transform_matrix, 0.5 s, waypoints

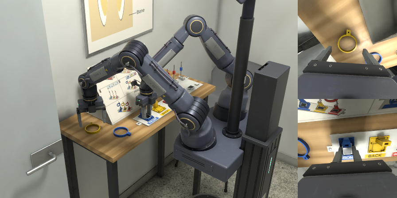R 389 98 887, 0 -1 -100, -1 -100 1, 30. L 521 339 911, 0 -1 -100, -55 -83 0, 100. Base. Camera -602 1306 1868, 55 -68 -50, -78 -63 0
right matrix: 1.000 -0.008 0.002 0.389 -0.008 -1.000 -0.005 0.098 0.002 0.005 -1.000 0.887; gripper: 0.030
left matrix: 0.833 -0.554 0.001 0.521 -0.554 -0.833 -0.005 0.339 0.004 0.004 -1.000 0.911; gripper: 0.100
base: 0.000 0.000 0.000

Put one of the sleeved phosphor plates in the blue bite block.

right matrix: 1.000 -0.009 0.003 0.389 -0.009 -1.000 -0.005 0.098 0.003 0.005 -1.000 0.887; gripper: 0.041
left matrix: 0.832 -0.554 0.001 0.521 -0.554 -0.832 -0.005 0.339 0.004 0.003 -1.000 0.911
